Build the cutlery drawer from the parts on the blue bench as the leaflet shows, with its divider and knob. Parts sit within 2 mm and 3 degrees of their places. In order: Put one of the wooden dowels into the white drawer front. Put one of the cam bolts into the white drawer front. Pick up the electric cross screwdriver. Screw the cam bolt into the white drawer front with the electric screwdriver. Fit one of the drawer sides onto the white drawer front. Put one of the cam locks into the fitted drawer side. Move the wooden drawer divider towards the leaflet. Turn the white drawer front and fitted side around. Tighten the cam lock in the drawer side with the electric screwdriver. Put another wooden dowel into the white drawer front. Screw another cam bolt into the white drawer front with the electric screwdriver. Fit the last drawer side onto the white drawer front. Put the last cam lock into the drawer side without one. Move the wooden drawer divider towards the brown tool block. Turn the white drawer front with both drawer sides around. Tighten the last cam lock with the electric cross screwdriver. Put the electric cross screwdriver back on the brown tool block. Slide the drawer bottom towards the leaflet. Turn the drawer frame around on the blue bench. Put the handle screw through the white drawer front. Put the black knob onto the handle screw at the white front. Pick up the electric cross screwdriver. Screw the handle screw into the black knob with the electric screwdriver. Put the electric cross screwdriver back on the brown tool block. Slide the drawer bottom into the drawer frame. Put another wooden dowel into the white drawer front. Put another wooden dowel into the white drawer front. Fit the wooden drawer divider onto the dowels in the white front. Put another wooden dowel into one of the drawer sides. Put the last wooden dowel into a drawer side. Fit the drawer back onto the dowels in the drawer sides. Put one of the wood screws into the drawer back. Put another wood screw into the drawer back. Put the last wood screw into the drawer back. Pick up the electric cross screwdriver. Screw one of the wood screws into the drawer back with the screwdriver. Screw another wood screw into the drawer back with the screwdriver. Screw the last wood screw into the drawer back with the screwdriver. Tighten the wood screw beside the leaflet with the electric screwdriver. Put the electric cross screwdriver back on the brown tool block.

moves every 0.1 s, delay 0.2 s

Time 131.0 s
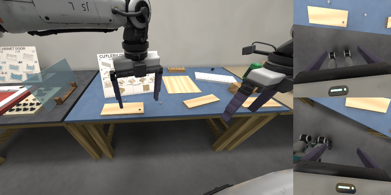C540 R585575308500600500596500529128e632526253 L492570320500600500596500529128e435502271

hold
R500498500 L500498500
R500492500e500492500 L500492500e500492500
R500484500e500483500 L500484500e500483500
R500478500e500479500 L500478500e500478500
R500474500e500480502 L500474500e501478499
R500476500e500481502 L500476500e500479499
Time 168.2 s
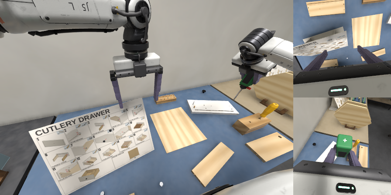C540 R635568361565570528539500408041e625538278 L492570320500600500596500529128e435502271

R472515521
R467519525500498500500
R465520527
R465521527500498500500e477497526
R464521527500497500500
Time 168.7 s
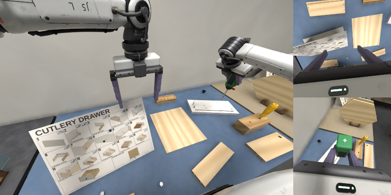C540 R620577372565570528540499409041e617537290 L492570320500600500596500529128e435502271

R464520527
R464520527501498500500
R466519526501498501500
R473515520500498500500
R480510514500498500500
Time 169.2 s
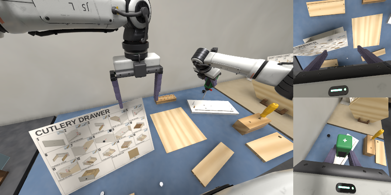C540 R601589387564571530544499410041e600538305 L492570320500600500596500529128e435502271

R490505507
R497500502
hold
hold
hold
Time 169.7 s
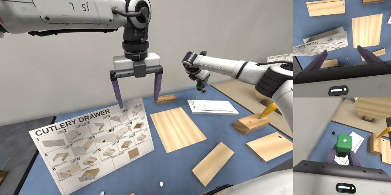C540 R596592391563571532545499411041e595540308 L492570320500600500596500529128e435502271

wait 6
R500507499501500500500
R500514500
R501514500
R500508500
R500504499
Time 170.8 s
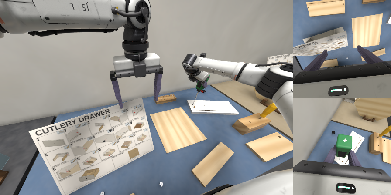C540 R596596391563571532545500411041e595541308 L492570320500600500596500529128e435502271

R500503499
R500503500
R500503500
hold
hold
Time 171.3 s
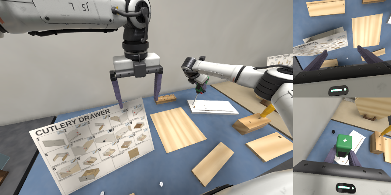C540 R596599392563570532545500411041e595542308 L492570320500600500596500529128e435502271

hold
hold
hold
hold
hold
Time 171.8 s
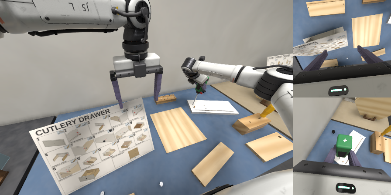C540 R596599392563570533545500411041e596542308 L492570320500600500596500529128e435502271

R501504499
R501505499
hold
R501506500
hold
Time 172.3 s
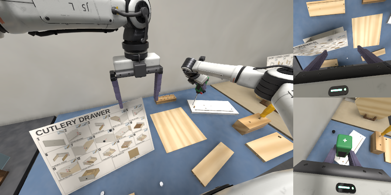C540 R596599392563570533545501411041e596542308 L492570320500600500596500529128e435502271

hold
hold
hold
R501506499
hold
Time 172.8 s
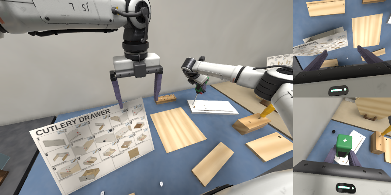C540 R596599392563570533545501411041e596542308 L492570320500600500596500529128e435502271

hold
hold
hold
hold
hold
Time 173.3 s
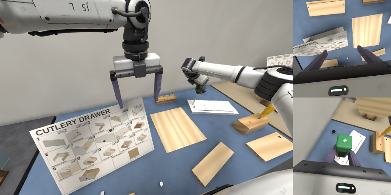C540 R596599392563570533546501411041e596542308 L492570320500600500596500529128e435502271

hold
hold
hold
R502506500
hold
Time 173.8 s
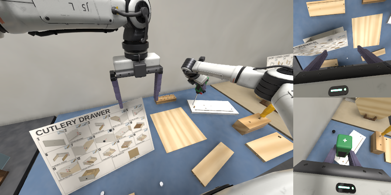C540 R596599392563570533546501411041e596542308 L492570320500600500596500529128e435502271

hold
R501507499
hold
hold
R502508500498501501500
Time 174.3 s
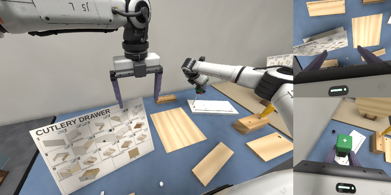C540 R596599392563570533546501411041e596543308 L492570320500600500596500529128e435502271

hold
hold
R501508499
hold
R501509499
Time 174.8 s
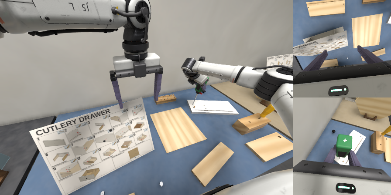C540 R596599392563571533545501411041e596543308 L492570320500600500596500529128e435502271

hold
hold
hold
R501510499
hold
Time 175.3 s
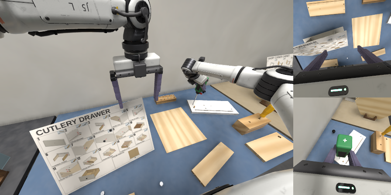C540 R596599392563570533546501411041e596543308 L492570320500600500596500529128e435502271

hold
R502510499
hold
R502510499
R501511499
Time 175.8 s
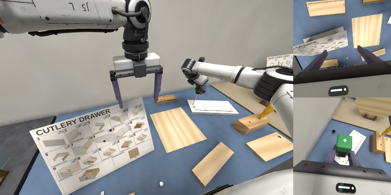C540 R596600392563570533546501411041e596543308 L492570320500600500596500529128e435502271

hold
hold
R502511499
hold
R502512499
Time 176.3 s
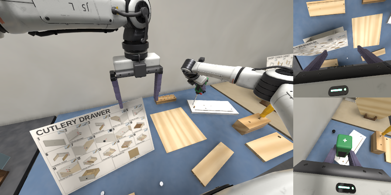C540 R596600392563570533546501411041e596543308 L492570320500600500596500529128e435502272

hold
hold
hold
R502512499
hold
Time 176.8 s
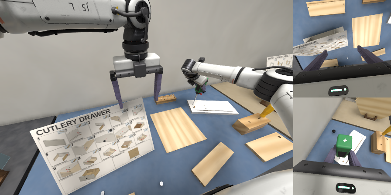C540 R596600392563570533546501411041e596543309 L492570321500600500596500529128e436502272

R502513499
hold
hold
R502513499498501501500
hold
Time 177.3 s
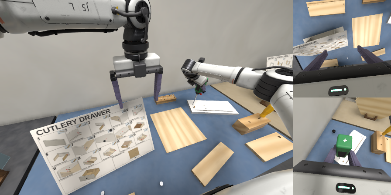C540 R596600392563570533546501411041e596543309 L492570321500600500596500529128e436502272

R502513499
hold
R502513499
hold
hold
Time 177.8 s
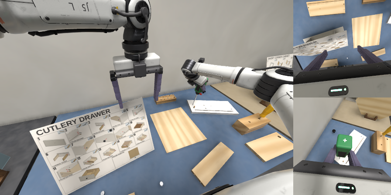C540 R596601392563570533546501411041e596543309 L492570321500600500596500529128e436502272

hold
hold
hold
hold
hold
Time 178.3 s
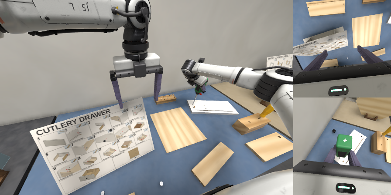C540 R596601392563570534547501412041e596543309 L492570321500600500596500529128e436502272

R501507500499502501500
R501500500500502500500
R500490500
R501478500
R500467500
R499463500
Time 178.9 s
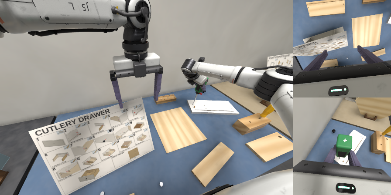C540 R596598391563570532545500411041e596541308 L492570320500600500596500530128e435502271

R499467500
R500475500
R500486500
hold
hold
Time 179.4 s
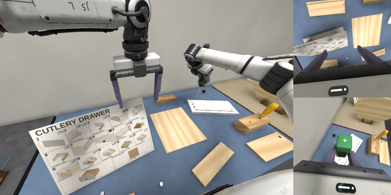C540 R596583391563570532545501411041e596536307 L492570320500600500596500529128e435502271

hold
hold
hold
R500486500
R500474500
R499470499
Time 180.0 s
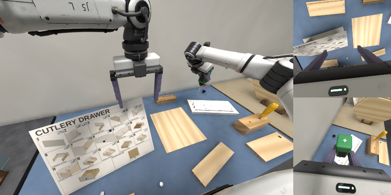C540 R596580392563570532545500411041e595535307 L492570320500600500596500529128e435502271

R499474499
R500484500
R500494500
hold
hold
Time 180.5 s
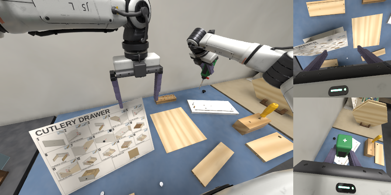C540 R596569392563570532545501411041e594531307 L492570320500600500596500529128e435502271

R500487500
R500474500
R499462499
R499455499
R500451500
R499453500
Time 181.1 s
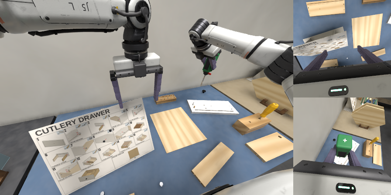C540 R596557392563570532545501411041e592525307 L492570320500600500596500529128e435502271

R499462500
R500472500
R500485500
hold
hold
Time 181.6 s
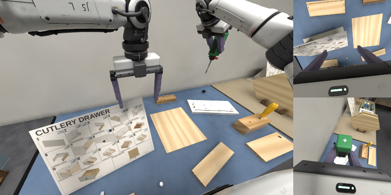C540 R596537392563571532545501411041e586517308 L492570320500600500596500529128e435502271

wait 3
L500500499
hold
R500499499
hold
hold
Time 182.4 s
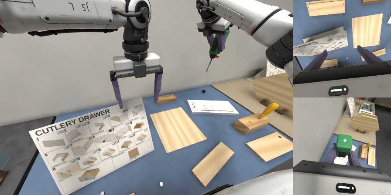C540 R596537392563570532545501411041e586517308 L492570320500600500596500529128e435502271

B499500500
B496500504
B490500511
B483500519
B475499527
R498498499 L499499498 B468499534
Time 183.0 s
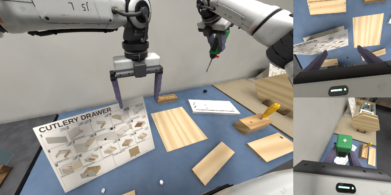C540 R596537391563570532545500411041e586517307 L492570320500600500596500529128e435502270

B462499541
R499498499 B456498547
R499498499 B451497553
L500499499 B446497558
B441497563
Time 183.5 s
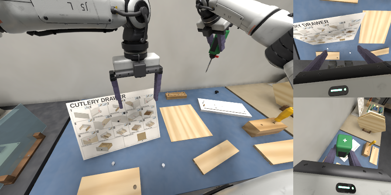C540 R596537392563570532545500411041e585517308 L492570320500600500596500530128e435502271

R499498499 L499500499 B438496568
R499498499 B435496571
B432496573
B430495575
B430494577
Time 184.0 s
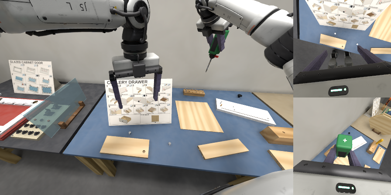C540 R595537392563570532545500411041e585517308 L491570320500600500596500530128e435502271

B430495577
B430495576
B431495575
B433495572
B436496569
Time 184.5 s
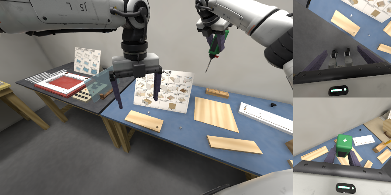C540 R595537392564570532545500411041e585517308 L492570320500600500596500529128e435502271

B440497566
B444497562
B448497556
B453498550
B459498544
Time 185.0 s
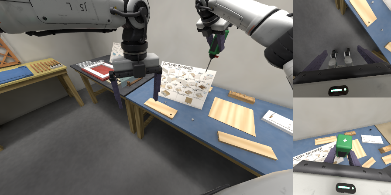C540 R595537392564570532545500411041e585517308 L492570320500600500596500529128e435502271

R500500500 B465499538
R501500500 L501500501 B472499531
B479500523
B486500516
R501500500 B493500508
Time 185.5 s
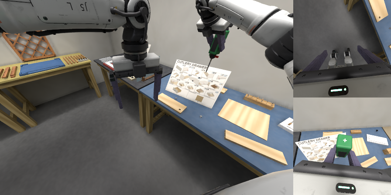C540 R596537392563570533545501411041e586517308 L492570320500600500596500529128e435502271

L500501501 B498500501
B500500495
B500500490
B500500485
B500500480
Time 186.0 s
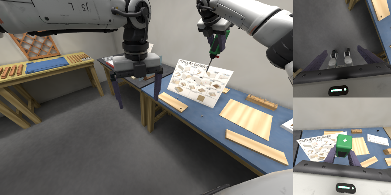C540 R596537391563570532545501411041e586517308 L492570320500600500596500529128e435502270

R501499500 B500500475
B500500470
L501499500 B500500465
B500500461
R500499499 B499500457
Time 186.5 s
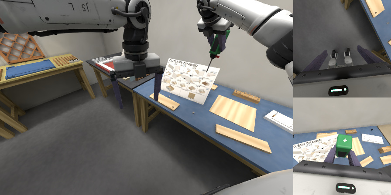C540 R596537392563570532545501411041e586517307 L492570320500600500596500529128e435502271

L500500499 B499500453
B500500448
B501500444
R500499500500501500500 B500500441
B500500438
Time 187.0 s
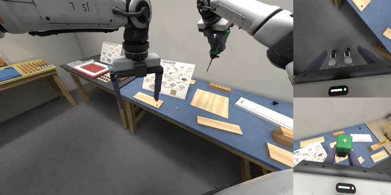C540 R596537391563570533545501411041e586517307 L492570320500600500596500529128e435502271

B500500434
R500499499 B500500431
R501499499 B500500428
L501500500 B500500425
B500500423
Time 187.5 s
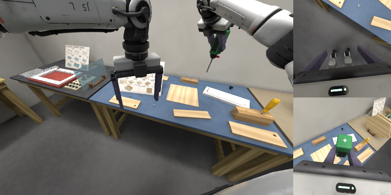C540 R597537391563570532544501410041e586517307 L492570320500600500596500529128e435502271

B500500421
B500500419
B500500418
R500499499 B500500417
B500500416
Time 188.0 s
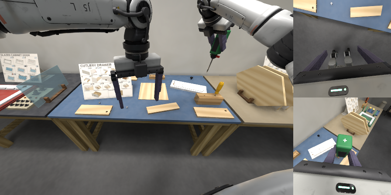C540 R597537391563570532544501410041e586517307 L492570320500600500596500529128e436502271

B500500415
B500500414
B500500414
B500500415
B500500416
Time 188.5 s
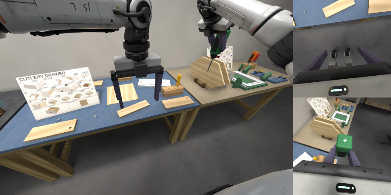C540 R597537391563570532544501410041e586517307 L492570320500600500596500529128e436502271

B500500417
B500500417
B500500418
B500500421
B500500423
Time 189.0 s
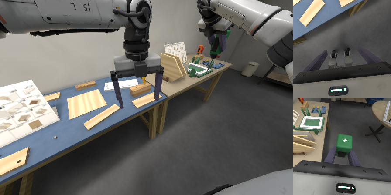C540 R597537391563570532544501410041e586517307 L492570320500600500596500529128e436502271

B500500425
B500500427
B500500430
B500500433
B500500436
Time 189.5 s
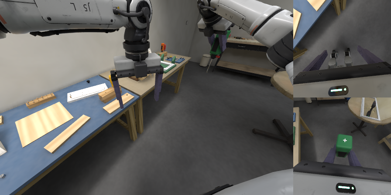C540 R597537391563570532544501410041e586517307 L492570320500600500596500529128e436502271

B500500440
R499499500 B500500444
R498499500 B500500447
B500500451
L499500499 B500500456
